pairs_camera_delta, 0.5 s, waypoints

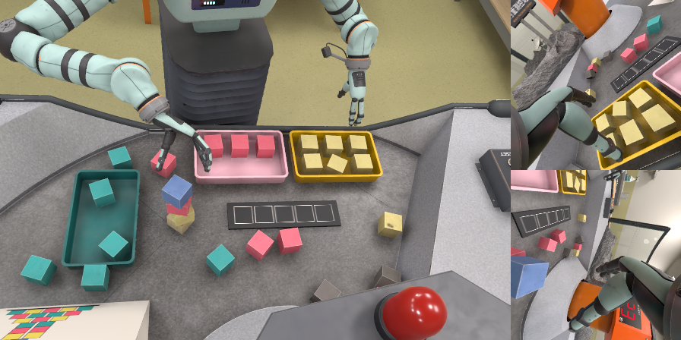R -151 -7 856, 0 99 10, 100 -1 6, 81, tips 13 -10 103, 18 89 104, 3 90 105. L 252 -170 1135, -13 52 84, -25 -84 48, 81, tips 13 10 103, 18 -89 104, 3 -90 105. Base. Camera 1031, 13 -53 -84

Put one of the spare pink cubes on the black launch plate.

R: position x=-48 y=-31 z=+29 rotation rx=+35.6 ry=+18.6 rz=+17.8 thumb thumb_x=+0 thumb_y=+0 thumb_z=+0 index index_x=+0 index_y=+0 index_z=+0 middle middle_x=+0 middle_y=+0 middle_z=+0 | L: position x=+0 y=+0 z=+0 | base forward=+0 left=+0 turn_left=+0.0
